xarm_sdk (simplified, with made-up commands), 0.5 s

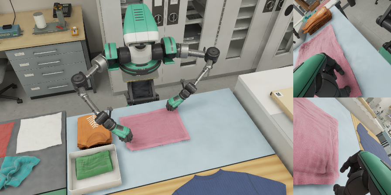R 634 -184 872, 12 8 -99, 30 95 11, 18, tips 15 24 124, 15 70 125, 7 43 74, -10 40 66, -21 39 60. L 390 162 818, -5 -3 -100, -11 99 -2, 16, tips 15 -26 124, 15 -70 126, 6 -43 75, -10 -40 66, -22 -39 60. Base. Camera 1474 -196 2077, -69 12 -71, 17 99 -1
right.set_servo_cartesian([634.0, -183.8, 872.4, 173.6, 5.3, 161.9])
right.set_gripper_position(160)
right.move_thumb(14.9, 23.6, 124.2)
right.move_index(15.3, 70.1, 125.0)
right.move_middle(6.5, 43.3, 74.2)
right.move_ring(-9.6, 39.9, 66.0)
right.move_little(-21.0, 38.8, 59.9)
left.set_servo_cartesian([389.9, 162.3, 818.0, -178.6, -3.0, -173.8])
left.set_gripper_position(143)
left.move_thumb(15.5, -25.6, 123.6)
left.move_index(15.2, -70.1, 125.7)
left.move_middle(6.3, -43.4, 74.6)
left.move_ring(-9.6, -39.9, 66.3)
left.move_little(-21.7, -38.9, 59.8)
base.move(0.0, 0.0, 0.0)

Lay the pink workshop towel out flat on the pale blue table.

right.set_servo_cartesian([632.7, -179.1, 874.8, 173.9, 5.5, 161.9])
right.set_gripper_position(157)
right.move_thumb(15.1, 23.7, 124.3)
right.move_index(15.1, 69.5, 124.9)
right.move_middle(6.5, 43.6, 73.6)
right.move_little(-21.6, 39.0, 59.2)
left.set_servo_cartesian([388.7, 166.8, 817.6, -178.2, -2.9, -173.8])
left.set_gripper_position(112)
left.move_thumb(15.3, -28.4, 123.7)
left.move_index(15.4, -64.5, 124.4)
left.move_middle(6.3, -43.3, 73.7)
left.move_ring(-9.7, -40.5, 65.3)
left.move_little(-21.1, -38.9, 58.7)
base.move(-14.0, 39.4, 0.0)
